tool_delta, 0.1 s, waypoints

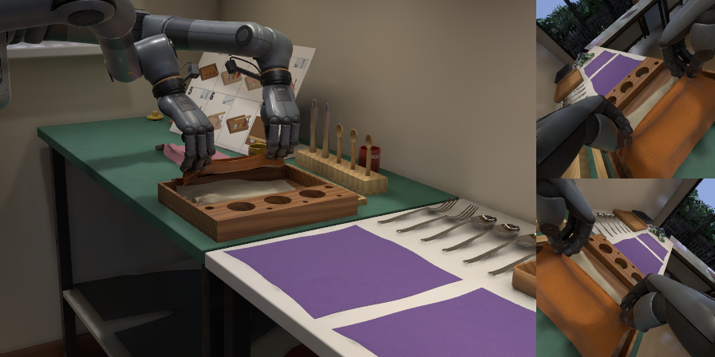R -137 377 1362, -3 100 9, 67 9 -74, 0, tips 16 47 123, 25 60 123, 6 56 126, -13 51 121. L 13 376 1453, -9 99 9, -34 -12 93, 0, tips 16 -46 123, 25 -58 123, 6 -55 127, -13 -51 121. Base. Camera 1264, 0 29 96, 100 -2 0

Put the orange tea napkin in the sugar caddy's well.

R499511502492500499500t507536478i498482492m500484492r500501500 L496490502508499500500t507464478i499515493m500517491r500499499 B500500499
